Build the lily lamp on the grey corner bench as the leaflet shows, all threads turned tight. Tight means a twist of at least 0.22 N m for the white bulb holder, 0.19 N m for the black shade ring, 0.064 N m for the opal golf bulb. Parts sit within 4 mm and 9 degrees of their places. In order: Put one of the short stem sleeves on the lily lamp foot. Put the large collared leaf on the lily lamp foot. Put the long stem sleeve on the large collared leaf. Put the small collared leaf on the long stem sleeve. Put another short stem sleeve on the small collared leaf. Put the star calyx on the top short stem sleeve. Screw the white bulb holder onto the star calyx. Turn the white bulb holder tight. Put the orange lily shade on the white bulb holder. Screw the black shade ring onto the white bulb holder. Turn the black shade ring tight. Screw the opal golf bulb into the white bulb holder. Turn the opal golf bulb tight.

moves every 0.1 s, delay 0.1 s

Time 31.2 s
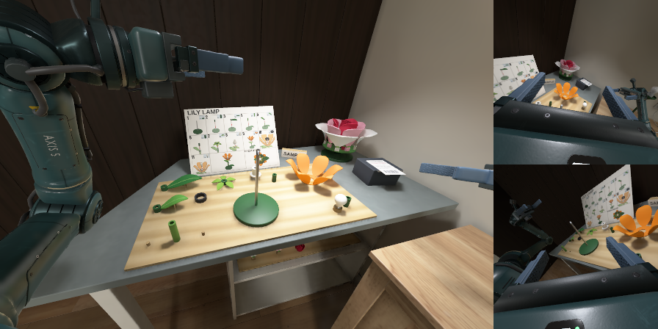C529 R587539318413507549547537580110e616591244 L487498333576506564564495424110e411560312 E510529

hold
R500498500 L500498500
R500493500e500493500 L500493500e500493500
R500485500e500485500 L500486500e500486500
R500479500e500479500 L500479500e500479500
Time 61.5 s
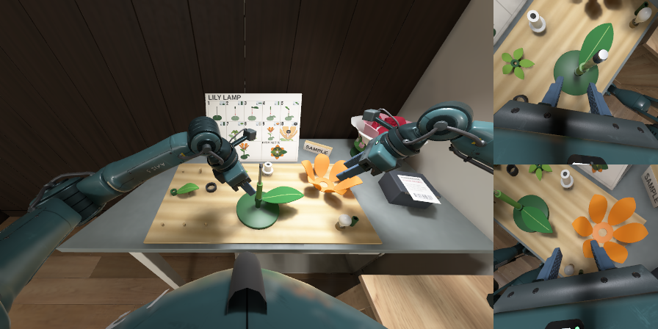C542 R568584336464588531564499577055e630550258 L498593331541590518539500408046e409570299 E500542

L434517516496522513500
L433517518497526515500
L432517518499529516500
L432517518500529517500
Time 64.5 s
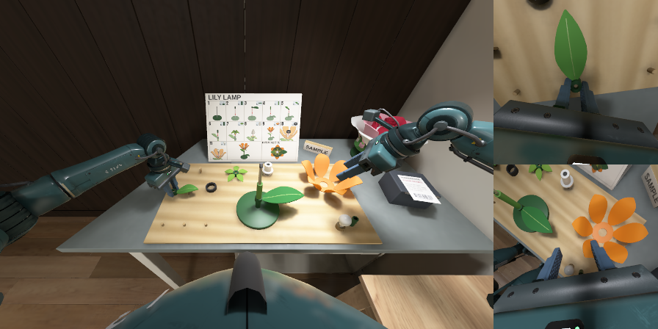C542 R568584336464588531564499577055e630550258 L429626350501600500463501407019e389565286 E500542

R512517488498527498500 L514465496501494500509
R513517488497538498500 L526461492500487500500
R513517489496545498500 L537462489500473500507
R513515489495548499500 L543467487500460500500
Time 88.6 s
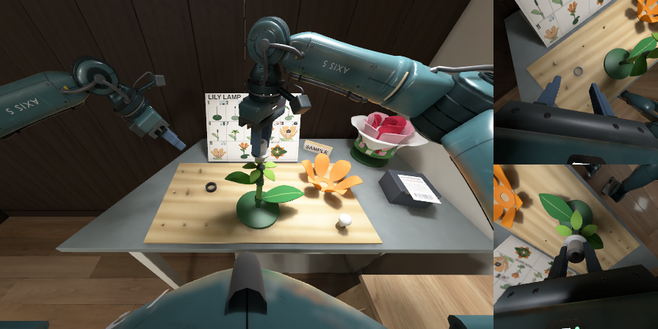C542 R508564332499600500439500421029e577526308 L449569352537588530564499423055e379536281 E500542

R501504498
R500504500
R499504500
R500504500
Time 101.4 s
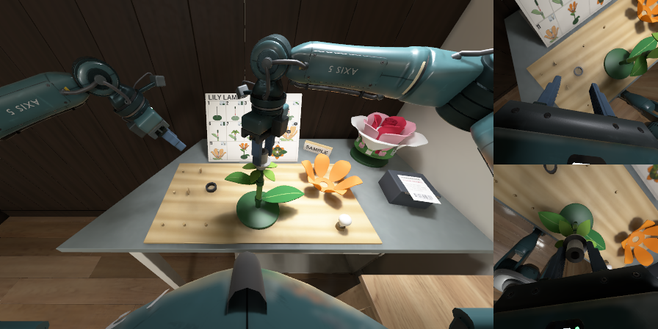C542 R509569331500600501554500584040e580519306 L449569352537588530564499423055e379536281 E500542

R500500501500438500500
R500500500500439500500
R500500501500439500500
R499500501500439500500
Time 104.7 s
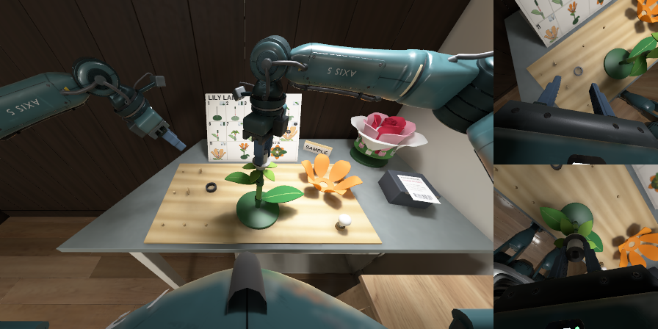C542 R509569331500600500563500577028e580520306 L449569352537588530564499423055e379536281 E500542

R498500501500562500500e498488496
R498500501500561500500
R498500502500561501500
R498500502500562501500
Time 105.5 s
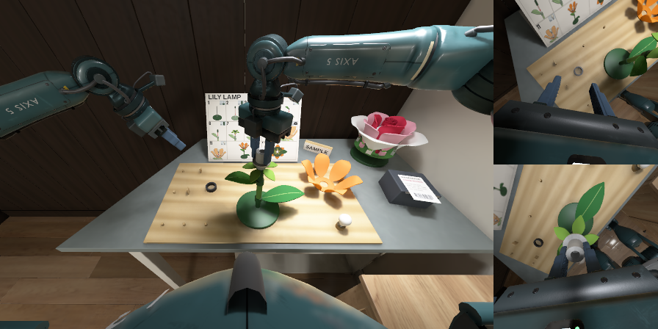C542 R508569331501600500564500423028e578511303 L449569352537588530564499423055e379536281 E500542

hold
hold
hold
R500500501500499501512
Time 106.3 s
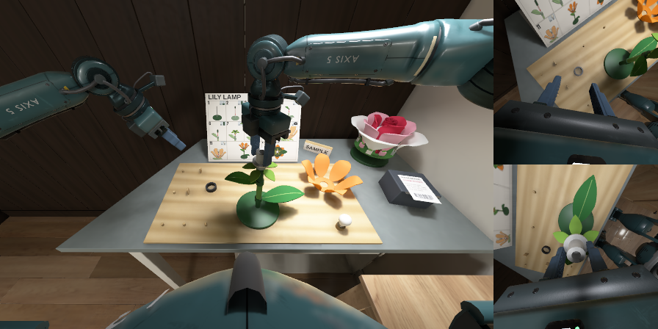C542 R508569331500600500554500416040e577510303 L449569352537588530564499423055e379536281 E500542

R500500499500482500500
R500500500500467500500
R501500500500452500500
R502500500500443500500
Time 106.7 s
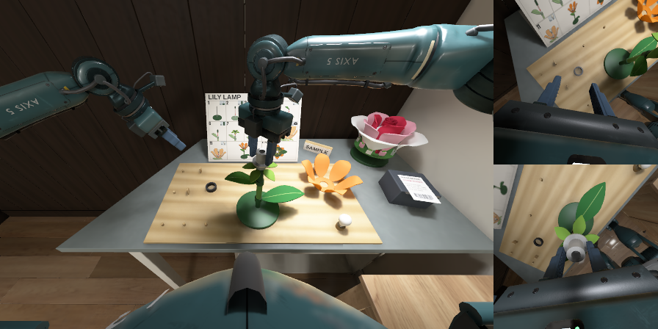C542 R508569331500600500585500448040e578512304 L449569352537588530564499423055e379536281 E500542

R502500500500439500500
R502500500500438500500
R501500500500438500500
R501501501500439500500
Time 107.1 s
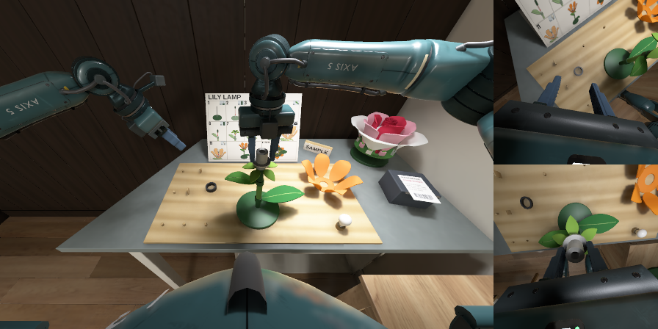C542 R509569331500600500594500533040e579517305 L449569352537588530564499423055e379536281 E500542

R501500501500440500500e500506502
R501500502500439500500
R500500501500439500500
R500501501500439500500
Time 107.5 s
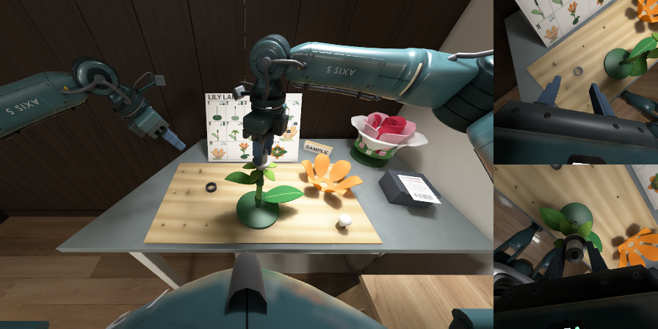C542 R509569332501600500545500590040e579520306 L449569352537588530564499423055e379536281 E500542

R500500501500439500500
R500500501500439500500
R499500501500439500500
R499500501500439500500e499504501
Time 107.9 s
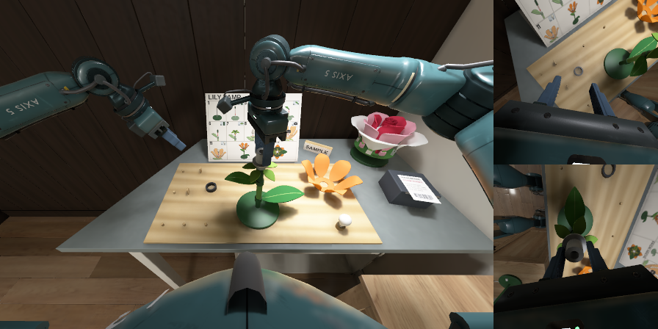C542 R509569332501600500459500591040e579524307 L449569352537588530564499423055e379536281 E500542

R499500501500438500500
R499500501500438500500
R499500500500439500500
R500500500500446500500
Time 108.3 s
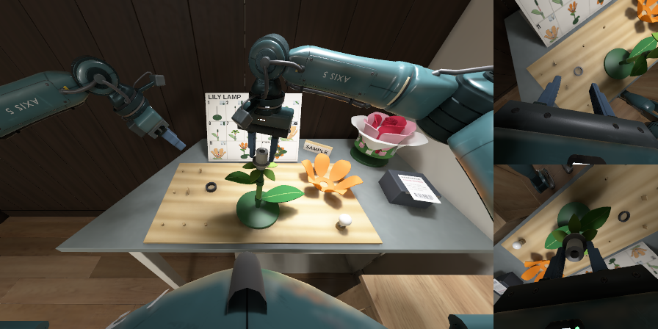C542 R508569332501600501403500525040e579526308 L449569352537588530564499423055e379536281 E500542

R499500500500458500500
R499500500500473500500
R500500500500488500500
hold
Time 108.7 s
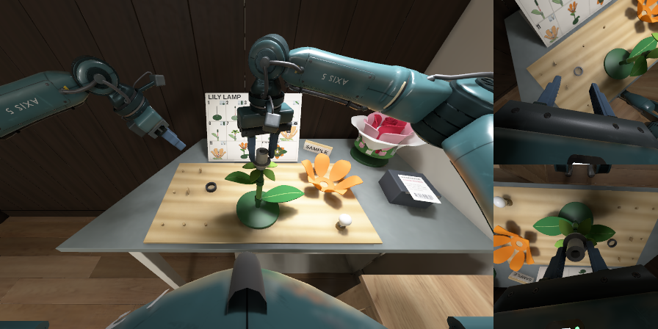C542 R508569332500600501404500472040e578528308 L449569352537588530564499423055e379536281 E500542

hold
hold
R500500499
R500500499500500500481
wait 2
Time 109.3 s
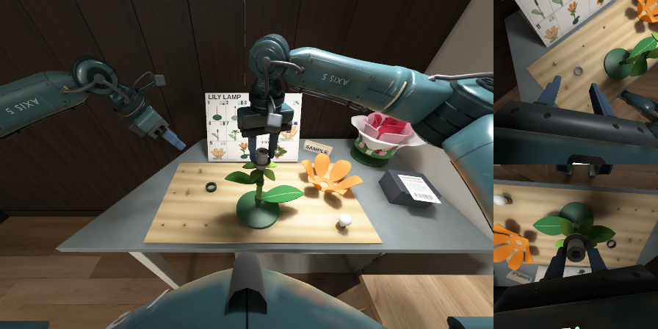C542 R508569332500600501404500472034e578528308 L449569352537588530564499423055e379536281 E500542

hold
R501500500500502499500
R501500500499512499500
R501500500499525500490
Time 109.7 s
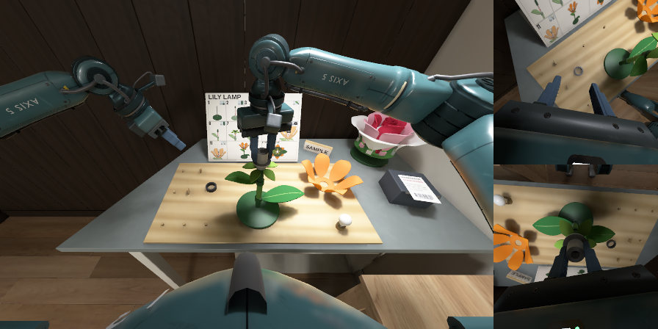C542 R508569332500600501404501473029e578528308 L449569352537588530564499423055e379536281 E500542

R501500500499541500500
R501500500499553500500e502492498
R501500500499560500500
R501500499499561500500
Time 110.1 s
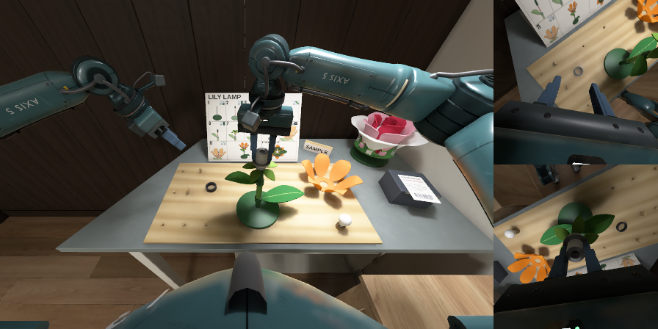C542 R509569332501600500404500526028e579526308 L449569352537588530564499423055e379536281 E500542

R501500499499561500500
R500500499499561501500
R500500499500561501500
R500500499500561501500e500491498
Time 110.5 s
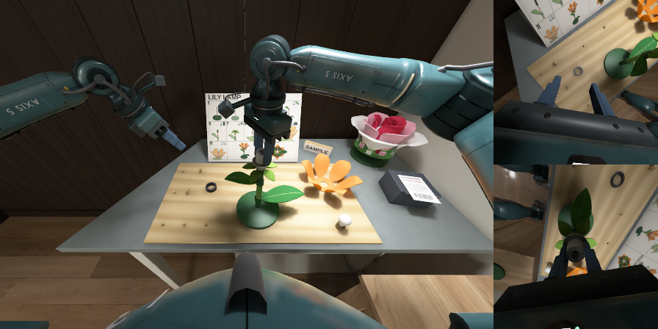C542 R509569332501600500470500595028e579523307 L449569352537588530564499423055e379536281 E500542

R499500500500562501500
R499500500500561501500
R499500500500561501500
R499500500500562501500
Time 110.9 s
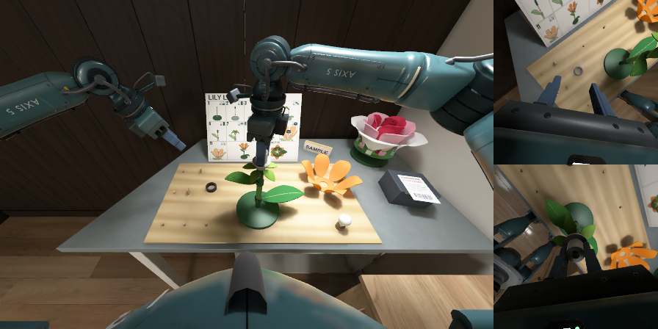C542 R509569331500600500554500584028e580520306 L449569352537588530564499423055e379536281 E500542

R498500501500562501500e499489497
R498500501501562500500
R499500501501561500500
R499500502501561500500
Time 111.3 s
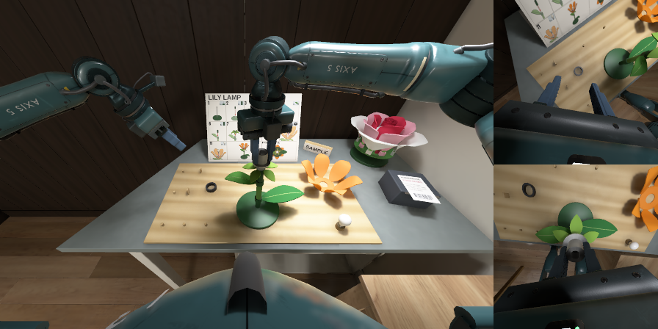C542 R508569331500600500599500510028e579516305 L449569352537588530564499423055e379536281 E500542

R499500502501561500500
R499500502501559500500
R499500502501549500500e497488496
R500500502501535500500
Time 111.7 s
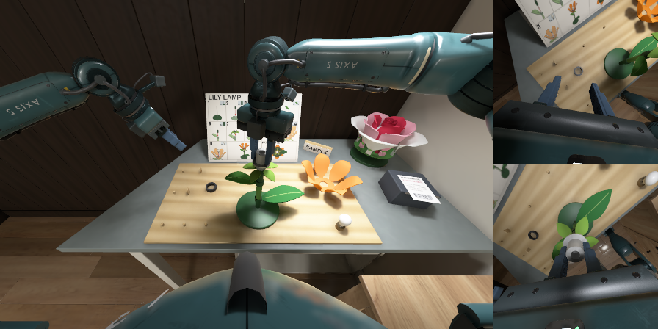C542 R508569331500600500579500439028e578513304 L449569352537588530564499423055e379536281 E500542

R500500502501519500500
hold
hold
hold
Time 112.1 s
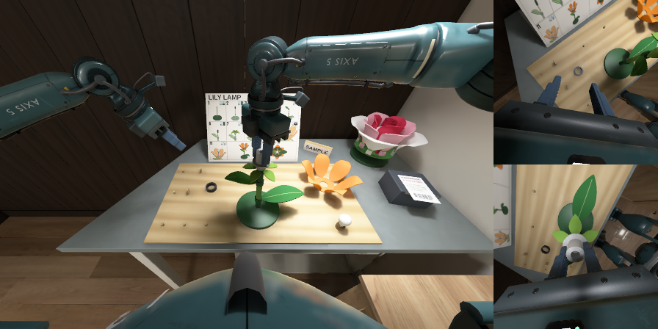C542 R508569331500600500555500416028e578510303 L449569352537588530564499423055e379536281 E500542

R500500501501500500512
hold
hold
hold
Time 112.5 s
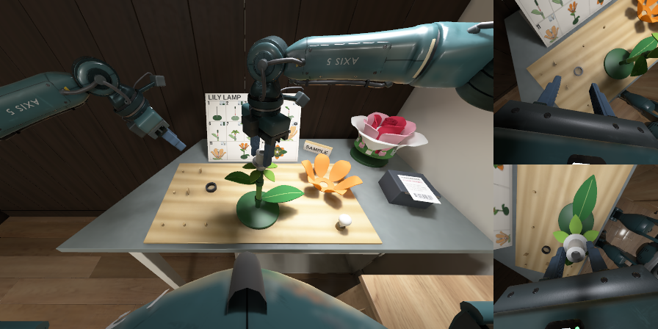C542 R508569331500600501554501416040e578510303 L449569352537588530564499423055e379536281 E500542

R500500499500491500500
R501500499500477500500
R501500500500462500500
R501500500500449499500
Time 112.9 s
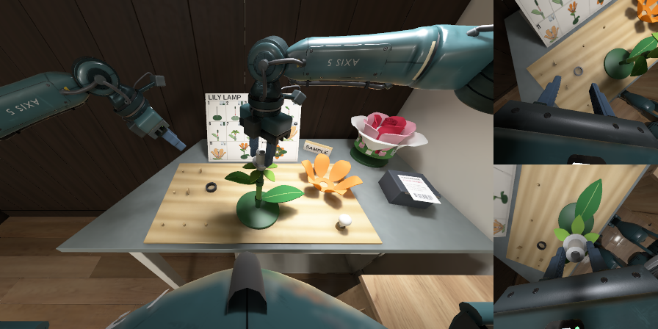C542 R508569331500600501571501430040e578511303 L449569352537588530564499423055e379536281 E500542

R501500500500442499500
R502500500500439500500
R502500500500439500500
R502501500500439500500
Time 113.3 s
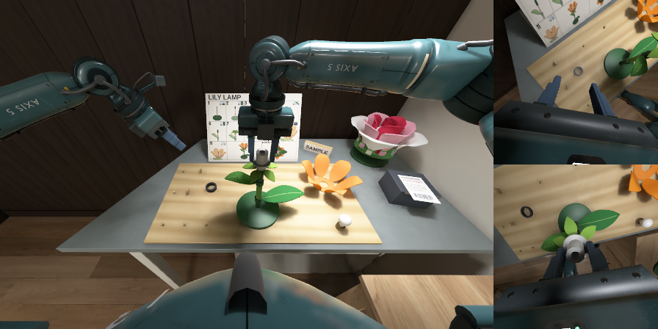C542 R509569331500600501600500506040e579516305 L449569352537588530564499423055e379536281 E500542

R501500501500439500500e501507502
R501500501500439500500
R500500501500438500500
R500501501500439500500
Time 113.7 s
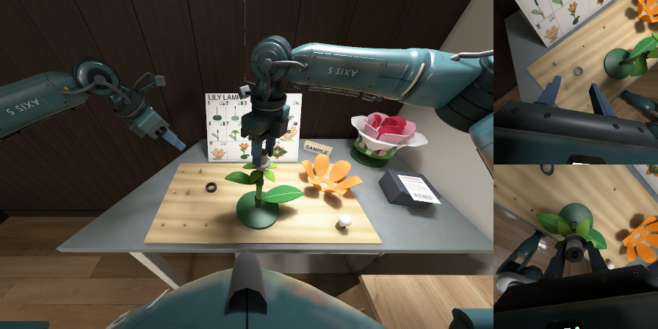C542 R509569331500600500558500581040e580519306 L449569352537588530564499423055e379536281 E500542

R500500501500439500500
R500500501500439500500
R500500501500439500500
R499500501500439500500
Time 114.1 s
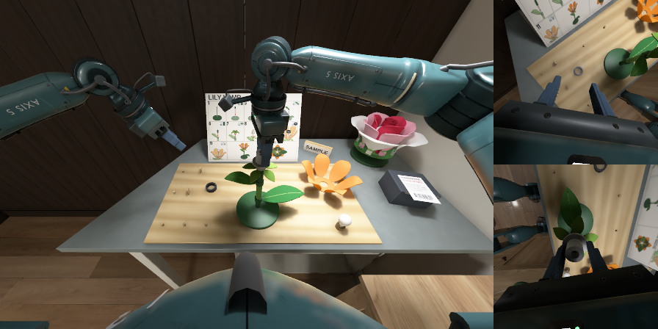C542 R509569332500600500474500597040e580524307 L449569352537588530564499423055e379536281 E500542

R499500501500439500500e499504501
R499500501500439500500
R499500500500439500500
R499501500500439500500
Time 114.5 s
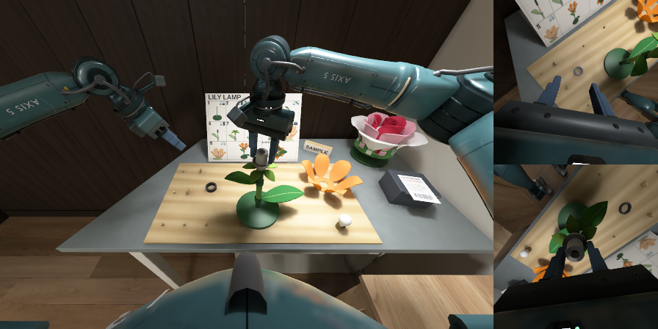C542 R509569332500600500405500531040e579527308 L449569352537588530564499423055e379536281 E500542

R499500500500444500500
R499500500500453500500
R500500500500468500500
R500500500500485500500
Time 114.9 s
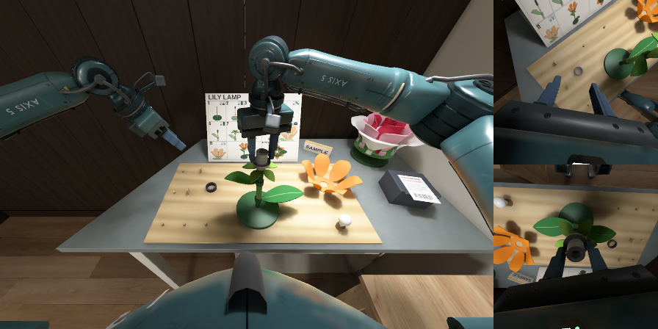C542 R508569332500600500405500468040e578528308 L449569352537588530564499423055e379536281 E500542

hold
hold
hold
R500500500500500500460
hold
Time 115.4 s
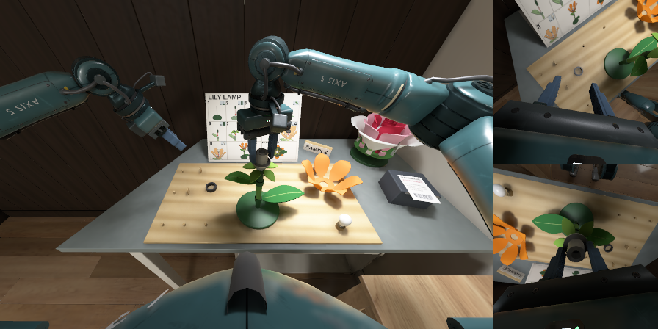C542 R508569332500600500408500461040e578529308 L449569352537588530564499423055e379536281 E500542

hold
hold
R501500500500502500500
R501502500500511500500
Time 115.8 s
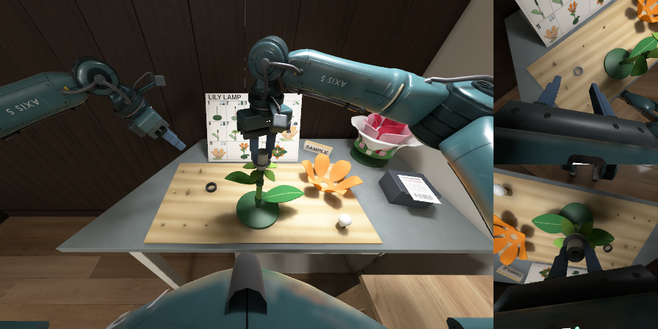C542 R508569332500600500408500462029e578529308 L449569352537588530564499423055e379536281 E500542

R501503500500522500500
R501503500500538499500e501496499
R501504500500552499500
R501504500500558499500
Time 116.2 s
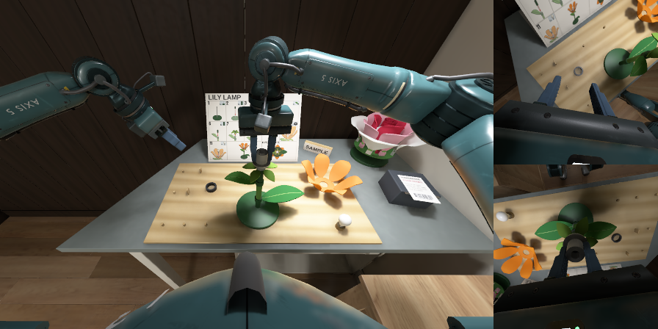C542 R508569332500600500400500501029e578528308 L449569352537588530564499423055e379536281 E500542

R501504500500560499500
R501503499500559499500e502493498
R501503499500559500500
R500503499500560500500
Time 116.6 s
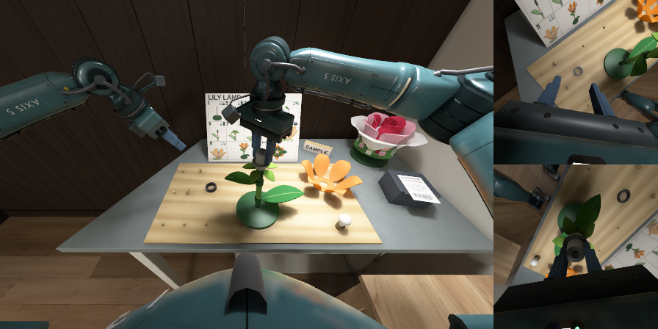C542 R509569332500600500435500576029e579526308 L449569352537588530564499423055e379536281 E500542

R500503499500560500500
R499503499499559500500
R499503500499559500500e500492498
R499503500499560500500
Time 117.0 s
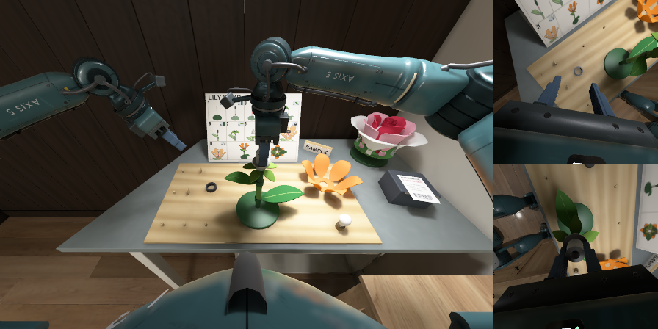C542 R509570332500600500514500599029e580523307 L449569352537588530564499423055e379536281 E500542

R498503500499560500500
R498503500499560500500
R498503501500559500500
R498503501500560500500
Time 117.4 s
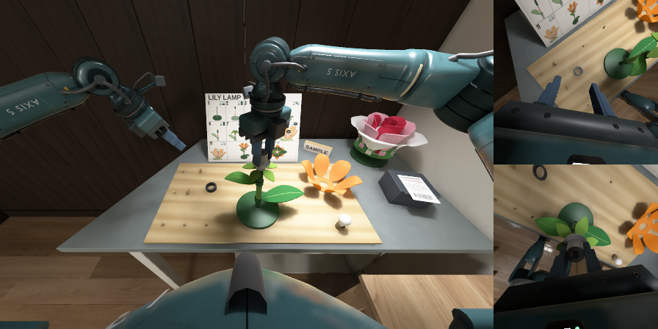C542 R509570331500600501584499555029e580520306 L449569352537588530564499423055e379536281 E500542

R498503501500560501500e498490497
R498503502500560501500
R498503502500557501500
R499503502500547501500
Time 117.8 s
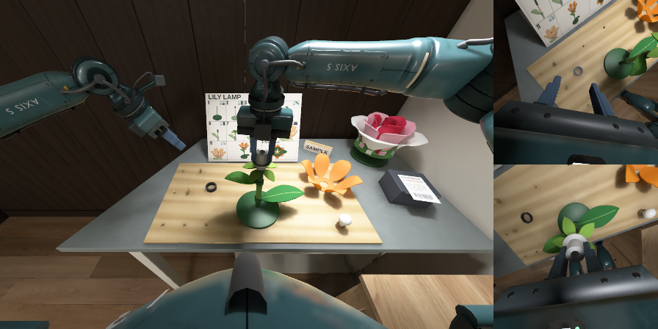C542 R508569331501600501593500464029e579514305 L449569352537588530564499423055e379536281 E500542

R499503502500535501500
R499502502500526501500
R500501502500521501500
R500500502500514501500
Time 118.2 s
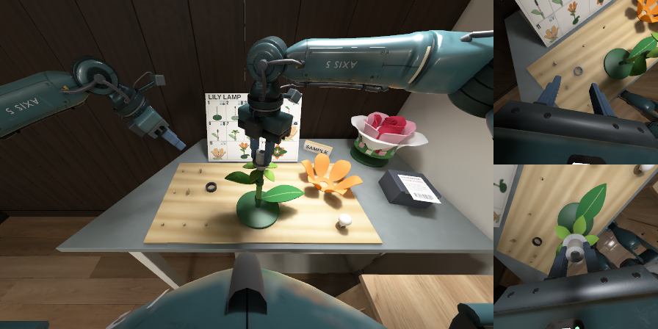C542 R508569331501600500573500432029e578513304 L449569352537588530564499423055e379536281 E500542

R500499502500507501500
R500499502500504501500
hold
R500499501500503500500
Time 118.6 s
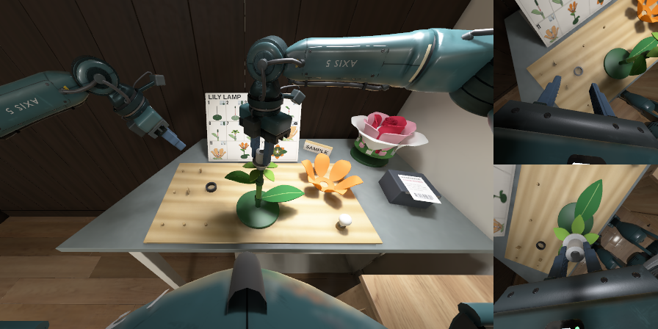C542 R508569331500600500567500425029e578512304 L449569352537588530564499423055e379536281 E500542

R500499501500504500500
hold
R501499500500504500500
R501499500500504500500
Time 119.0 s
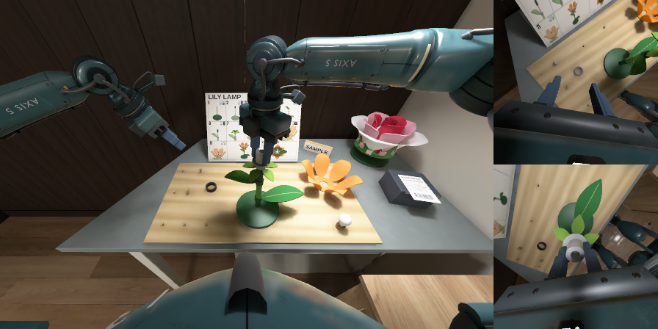C542 R508569331501600500565500424029e578512304 L449569352537588530564499423055e379536281 E500542

R500499500500504500500
R500499500500504500500
hold
hold
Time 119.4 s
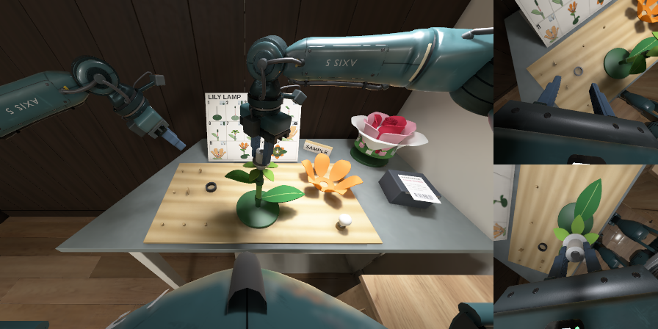C542 R508569331500600500563500422029e578512304 L449569352537588530564499423055e379536281 E500542

hold
hold
R500499499
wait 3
R499499499500504500500
R499499499500507500500
hold
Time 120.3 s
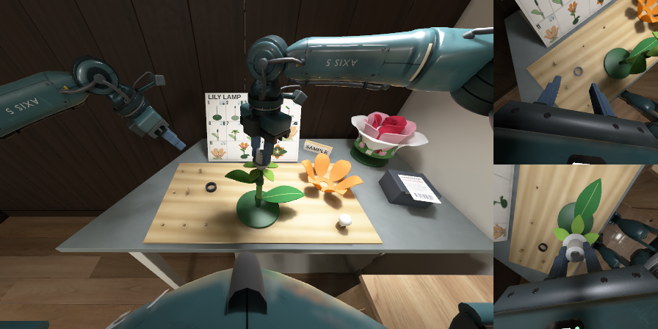C542 R508569331500600500560500420029e578512304 L449569352537588530564499423055e379536281 E500542

hold
hold
hold
R500500500500502500517
hold
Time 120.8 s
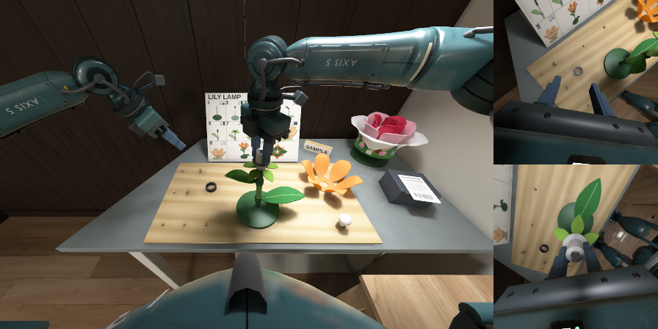C542 R508569331500600500559500419029e578512304 L449569352537588530564499423055e379536281 E500542

hold
hold
hold
hold
hold
